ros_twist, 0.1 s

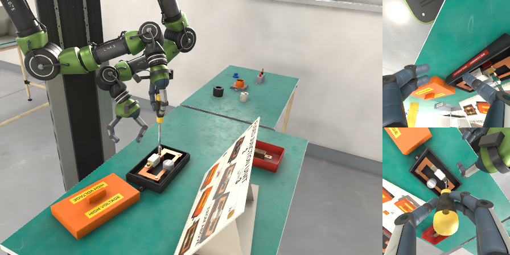R 299 189 228, -1 1 -100, -100 7 1, 22, tips 0 -22 145, 12 15 145, -12 19 145. L 226 95 80, 37 -17 -91, 42 91 0, 59, tips 0 39 137, 12 -38 138, -12 -37 138. Base. Camera 1154 -188 685, -75 44 -49, 48 87 6

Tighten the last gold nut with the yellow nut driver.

right_twist: {linear: {x: 0.007, y: 0.001, z: 0.006}, angular: {x: 0.01, y: -0.02, z: 2.25}}
right_gripper: {position: 0.007}
right_thumb: {thumb_x: 0.000, thumb_y: 0.000, thumb_z: 0.000}
right_index: {index_x: 0.000, index_y: 0.000, index_z: 0.000}
right_middle: {middle_x: 0.000, middle_y: 0.000, middle_z: 0.000}
left_twist: {linear: {x: 0.000, y: 0.000, z: 0.000}, angular: {x: 0.00, y: 0.00, z: 0.00}}
left_gripper: {position: 0.059}
left_thumb: {thumb_x: 0.000, thumb_y: 0.000, thumb_z: 0.000}
left_index: {index_x: 0.000, index_y: 0.000, index_z: 0.000}
left_middle: {middle_x: 0.000, middle_y: 0.000, middle_z: 0.000}
cmd_vel: {linear: {x: 0.000, y: 0.000}, angular: {z: 0.00}}
